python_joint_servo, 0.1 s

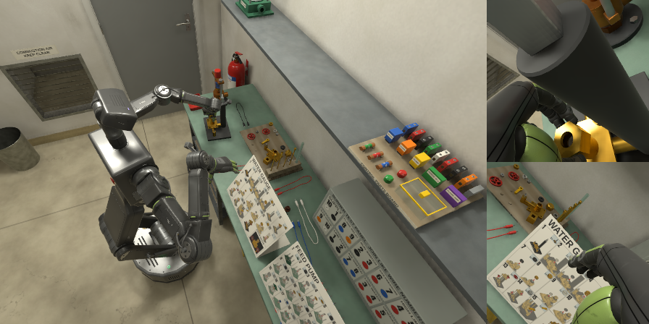R joints 27 94 19 137 -81 93 -132, 305 -316 1205, -1 0 -100, 100 1 -1, 96, tips 15 -12 123, 21 106 124, 4 106 125, -13 107 122, -28 104 102. L joints 88 18 -110 54 -112 90 -59, 622 253 926, 0 0 -100, -17 -99 0, 33, tips 14 -23 124, 24 -70 125, 6 -71 125, -10 -43 56, -22 -42 50. Torso joints 469. Base. Camera -31 -834 2114, 40 45 -80, 79 -62 4
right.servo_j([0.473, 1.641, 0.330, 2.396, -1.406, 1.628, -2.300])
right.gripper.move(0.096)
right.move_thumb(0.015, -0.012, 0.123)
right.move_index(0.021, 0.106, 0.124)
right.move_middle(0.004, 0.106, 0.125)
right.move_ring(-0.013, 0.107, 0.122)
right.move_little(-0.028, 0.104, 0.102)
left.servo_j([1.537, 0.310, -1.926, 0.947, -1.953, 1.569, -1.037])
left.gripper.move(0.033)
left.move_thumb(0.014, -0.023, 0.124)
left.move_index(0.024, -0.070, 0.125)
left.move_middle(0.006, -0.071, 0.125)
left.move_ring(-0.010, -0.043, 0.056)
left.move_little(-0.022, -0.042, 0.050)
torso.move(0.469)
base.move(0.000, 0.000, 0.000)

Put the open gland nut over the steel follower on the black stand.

left.servo_j([1.530, 0.307, -1.928, 0.940, -1.956, 1.562, -1.036])
left.gripper.move(0.018)
left.move_thumb(0.016, -0.040, 0.120)
left.move_index(0.023, -0.062, 0.124)
left.move_middle(0.006, -0.063, 0.123)
left.move_ring(-0.010, -0.044, 0.056)
left.move_little(-0.021, -0.041, 0.051)
